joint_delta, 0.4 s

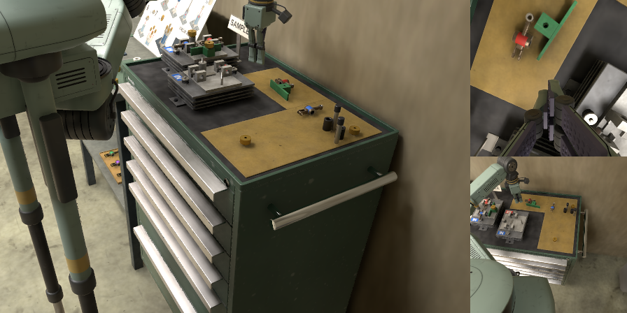R joints -49 117 78 87 63 101 30, 738 -2 84, 1 -1 -100, -96 -29 -1, 0. Torso joints 618. Base. Camera -111 -817 545, 57 60 -56, 74 -67 5

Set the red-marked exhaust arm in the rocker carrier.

R536480516463526502582525 B500500500
